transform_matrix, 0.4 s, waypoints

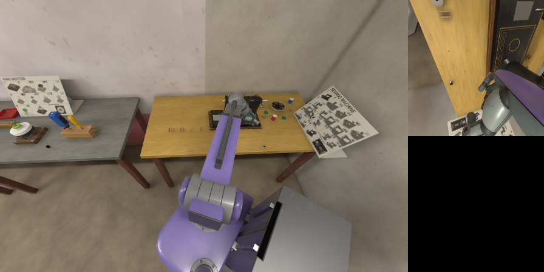R 72 -578 974, -93 -6 -35, 33 -50 -80, 27, tips 16 15 107, 16 80 106, 7 36 87, -9 31 78, -18 32 70. Base. Head -55 53. Camera -3 108 1669, 34 -49 -80, -82 -57 0
matrix: 0.126 0.332 -0.935 0.072 0.864 -0.500 -0.061 -0.578 -0.487 -0.800 -0.350 0.974; gripper: 0.027; thumb: 0.016 0.015 0.107; index: 0.016 0.080 0.106; middle: 0.007 0.036 0.087; ring: -0.009 0.031 0.078; little: -0.018 0.032 0.070
base: 0.000 0.000 0.000
head: -0.963 0.926

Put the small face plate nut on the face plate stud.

matrix: 0.225 0.251 -0.942 -0.040 0.936 -0.325 0.137 -0.602 -0.272 -0.912 -0.308 0.951; gripper: 0.028; index: 0.016 0.079 0.106; little: -0.018 0.032 0.071
